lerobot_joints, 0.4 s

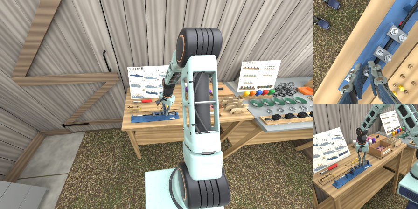R joints 3 38 3 107 -3 35 44, 509 -4 81, 0 0 -100, 68 73 0, 12. Torso joints 438. Base. Camera -1 126 725, 68 -8 -73, -12 -99 0
{"j1.pos": 2.6, "j2.pos": 37.9, "j3.pos": 2.6, "j4.pos": 106.8, "j5.pos": -2.6, "j6.pos": 35.2, "j7.pos": 44.4, "grip.pos": 9, "t1.pos": 438.4, "forward.pos": 0.0, "left.pos": 0.0, "turn_left.pos": 0.0}

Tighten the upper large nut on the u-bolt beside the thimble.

{"j1.pos": -0.5, "j2.pos": 38.0, "j3.pos": -0.8, "j4.pos": 106.6, "j5.pos": 0.7, "j6.pos": 34.9, "j7.pos": 58.0, "grip.pos": 6, "t1.pos": 438.6, "forward.pos": 0.0, "left.pos": 0.0, "turn_left.pos": 0.0}
